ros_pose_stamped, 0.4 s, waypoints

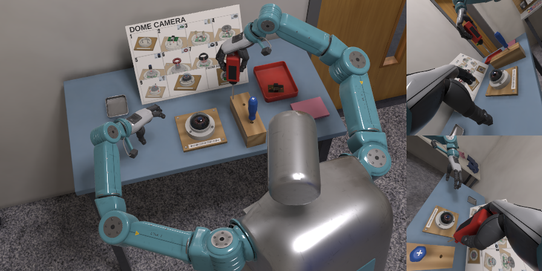R 605 -129 279, -2 0 -100, 66 76 -1, 36, tips 19 22 125, 23 73 125, 6 73 125. L 624 178 152, 14 -35 -93, -34 86 -38, 91, tips 15 6 124, 23 -99 125, 6 -100 125. Base. Camera -343 524 1487, 51 -28 -81, -53 -85 -4
right_pose: {position: {x: 0.6049, y: -0.1292, z: 0.2786}, orientation: {x: -0.350, y: -0.937, z: 0.004, w: 0.010}}
right_gripper: {position: 0.0360}
right_thumb: {thumb_x: 0.0193, thumb_y: 0.0218, thumb_z: 0.1245}
right_index: {index_x: 0.0232, index_y: 0.0728, index_z: 0.1253}
right_middle: {middle_x: 0.0056, middle_y: 0.0726, middle_z: 0.1252}
left_pose: {position: {x: 0.6240, y: 0.1777, z: 0.1525}, orientation: {x: -0.186, y: 0.963, z: -0.189, w: 0.038}}
left_gripper: {position: 0.0906}
left_thumb: {thumb_x: 0.0152, thumb_y: 0.0061, thumb_z: 0.1243}
left_index: {index_x: 0.0234, index_y: -0.0993, index_z: 0.1251}
left_middle: {middle_x: 0.0061, middle_y: -0.0998, middle_z: 0.1254}
base: {forward: 0.0000, left: 0.0000, turn_left: 0.000}

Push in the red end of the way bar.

right_pose: {position: {x: 0.5953, y: -0.1680, z: 0.2609}, orientation: {x: -0.131, y: -0.991, z: 0.010, w: 0.013}}
right_gripper: {position: 0.0209}
right_thumb: {thumb_x: 0.0194, thumb_y: 0.0505, thumb_z: 0.1155}
right_index: {index_x: 0.0215, index_y: 0.0583, index_z: 0.1215}
right_middle: {middle_x: 0.0054, middle_y: 0.0597, middle_z: 0.1209}
left_pose: {position: {x: 0.6238, y: 0.1776, z: 0.1526}, orientation: {x: -0.186, y: 0.963, z: -0.189, w: 0.038}}
left_gripper: {position: 0.0904}
left_index: {index_x: 0.0242, index_y: -0.0999, index_z: 0.1257}
left_middle: {middle_x: 0.0061, middle_y: -0.0996, middle_z: 0.1254}
base: {forward: -0.0001, left: -0.0001, turn_left: 0.000}
